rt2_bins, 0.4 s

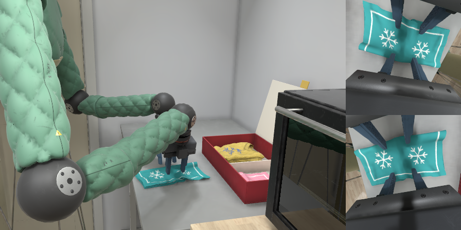R 516 -137 43, -1 24 -97, 100 5 0, 44. L 511 -54 43, 1 -24 -97, -100 -4 0, 44. Base. Camera 198 -1071 506, 30 92 -26, 95 -31 1

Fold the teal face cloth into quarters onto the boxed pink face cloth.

0 128 128 125 128 128 128 153 128 128 125 127 128 128 153 128 128 128
